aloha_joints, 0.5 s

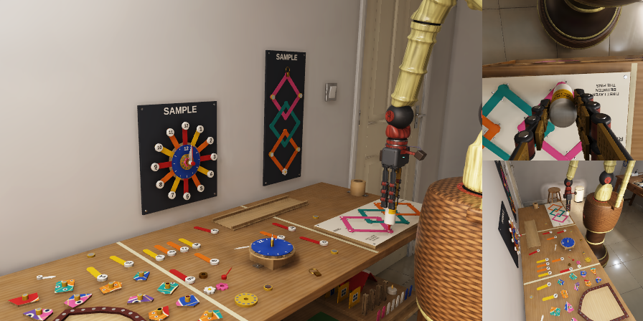R joints 14 1 46 118 0 15 -20, 368 -86 119, 0 0 -100, -10 100 0, 33. Torso joints 267. Base. Camera -344 1097 527, 77 -60 -21, -62 -79 1
[0.251, 0.017, 0.795, 2.063, -0.002, 0.260, -0.348, 0.25, 0.267, 0.000, 0.000, 0.000]

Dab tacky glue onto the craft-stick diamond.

[0.250, 0.001, 0.782, 2.072, -0.007, 0.280, -0.341, 0.23, 0.267, 0.000, 0.000, 0.000]
